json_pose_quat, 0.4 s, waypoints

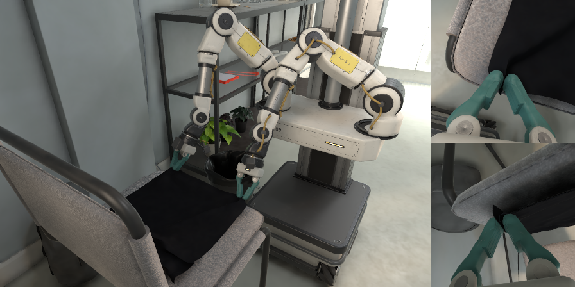R 423 -365 494, 57 -17 -81, 27 96 -1, 2. L 422 -90 492, 59 6 -81, 9 -100 0, 2. Camera 1052 268 1075, -71 -51 -49, -58 81 -2
{"right": {"position": [0.423, -0.365, 0.494], "rotation": [0.307, 0.131, 0.942, -0.046], "gripper": 0.002}, "left": {"position": [0.422, -0.090, 0.492], "rotation": [0.015, -0.950, -0.044, -0.309], "gripper": 0.002}}

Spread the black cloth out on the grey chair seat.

{"right": {"position": [0.407, -0.366, 0.478], "rotation": [0.291, 0.125, 0.948, -0.039], "gripper": 0.000}, "left": {"position": [0.405, -0.090, 0.475], "rotation": [0.014, -0.954, -0.050, -0.294], "gripper": 0.001}}
